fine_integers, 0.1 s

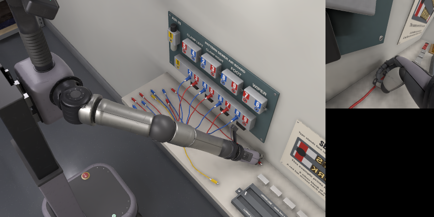R 588 -516 3, 57 24 -79, 39 -92 0, 0, tips 15 34 91, 16 43 92, 5 36 62, -8 34 55. Base. Camera -143 -952 1269, 36 52 -77, 80 -60 -4
58824,-51592,318,-28008,-5665,-9592,0,1456,3368,9100,1639,4340,9221,529,3640,6220,-831,3407,5522,0,0,0

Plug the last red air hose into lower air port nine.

56601,-51804,-32,-27988,-5641,-9566,0,1508,3807,8799,1689,3738,8869,527,3639,6068,-831,3408,5373,1,2,-1
